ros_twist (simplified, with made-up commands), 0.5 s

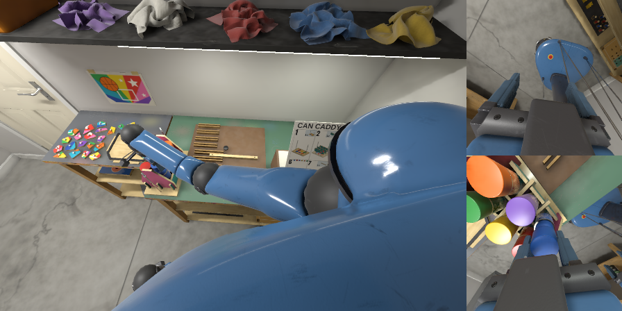R 589 102 1054, 0 0 -100, -88 -47 0, 48. L 172 220 885, 0 0 -100, 5 -100 0, 94. Base. Head -28 58. Camera 91 -32 1741, 47 -25 -85, -47 -88 0

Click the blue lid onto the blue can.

right_twist: {linear: {x: 0.001, y: 0.000, z: -0.026}, angular: {x: 0.00, y: 0.00, z: 0.00}}
right_gripper: {position: 0.045}
left_twist: {linear: {x: 0.000, y: 0.000, z: 0.000}, angular: {x: 0.00, y: 0.00, z: 0.00}}
left_gripper: {position: 0.094}
cmd_vel: {linear: {x: 0.000, y: 0.000}, angular: {z: 0.000}}
head: {pan: 0.00, tilt: 0.00}
